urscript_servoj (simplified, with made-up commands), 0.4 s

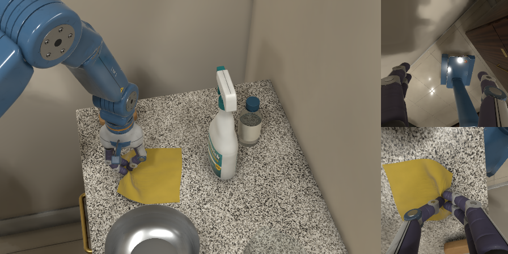R joints 127 13 104 -20 -22 -114, 516 -287 41, 1 1 -100, -52 85 0, 0, tips 0 -8 146, 12 5 148, -12 4 148. L joints 158 0 127 0 -30 90, 434 225 189, 0 0 -100, 0 -100 0, 126, tips 0 75 145, 12 -74 147, -12 -74 147. Torso joints 789. Camera -24 -802 1045, 55 34 -76, 54 -84 0
right: servoj([2.2102, 0.2325, 1.8087, -0.3469, -0.3839, -1.9898])
right: rq_move(255)
right: set_thumb([0.000, -0.008, 0.146])
right: set_index([0.012, 0.005, 0.148])
right: set_middle([-0.012, 0.004, 0.148])
left: servoj([2.7502, 0.0001, 2.2098, -0.0005, -0.5241, 1.5711])
left: rq_move(0)
left: set_thumb([0.000, 0.075, 0.145])
left: set_index([0.012, -0.074, 0.147])
left: set_middle([-0.012, -0.074, 0.147])
set_torso([0.789])

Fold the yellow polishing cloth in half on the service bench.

right: servoj([2.2304, 0.3303, 1.7040, -0.4000, -0.5095, -2.0310])
right: set_thumb([0.000, 0.004, 0.142])
right: set_index([0.012, -0.004, 0.143])
right: set_middle([-0.012, -0.005, 0.144])
left: servoj([2.7489, 0.0004, 2.2087, -0.0009, -0.5240, 1.5714])
